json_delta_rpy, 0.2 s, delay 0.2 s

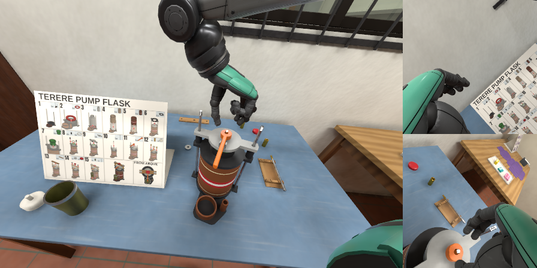R 431 -196 287, -5 -4 -100, -8 -100 4, 40, tips 15 19 124, 24 74 125, 6 74 125, -10 40 62, -22 39 58. L 432 371 471, 30 -21 -93, -76 54 -36, 96, tips 15 12 123, 21 -106 124, 4 -106 125, -13 -107 122, -28 -104 102. Base. Head -19 27. Camera 190 -29 470, 71 -29 -64, -31 -95 8

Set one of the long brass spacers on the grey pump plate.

{"right": {"position": {"x": 1.7, "y": -4.6, "z": 3.0}, "rotation": {"roll": 0.0, "pitch": 0.0, "yaw": 1.0}, "grip": 0.39, "thumb": {"thumb_x": -0.1, "thumb_y": 3.1, "thumb_z": 0.0}, "index": {"index_x": 0.0, "index_y": -1.1, "index_z": 0.0}, "middle": {"middle_x": 0.0, "middle_y": -1.7, "middle_z": 0.1}, "ring": {"ring_x": 0.1, "ring_y": 0.7, "ring_z": 1.1}}}
